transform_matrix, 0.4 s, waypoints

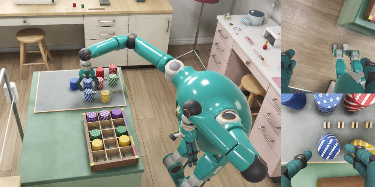R 513 -483 96, -2 0 -100, -98 22 2, 64, tips 0 -41 145, 12 40 146, -12 40 147. L 330 251 247, -1 -1 -100, 0 -100 1, 126, tips 0 75 145, 12 -74 147, -12 -74 147. Base. Camera 915 924 1242, -37 -68 -63, -90 43 6
right matrix: -0.219 -0.975 -0.020 0.513 -0.976 0.219 0.002 -0.483 0.002 0.020 -1.000 0.096; gripper: 0.064; thumb: 0.000 -0.041 0.145; index: 0.012 0.040 0.146; middle: -0.012 0.040 0.147
left matrix: 1.000 0.000 -0.007 0.330 0.000 -1.000 -0.006 0.251 -0.007 0.006 -1.000 0.247; gripper: 0.126; thumb: 0.000 0.075 0.145; index: 0.012 -0.074 0.147; middle: -0.012 -0.074 0.147
base: 0.000 0.000 0.000

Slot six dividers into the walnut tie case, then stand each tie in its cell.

right matrix: -0.218 -0.976 -0.011 0.511 -0.976 0.218 0.007 -0.484 -0.004 0.012 -1.000 0.071; gripper: 0.066; thumb: 0.000 -0.042 0.145; index: 0.012 0.041 0.146
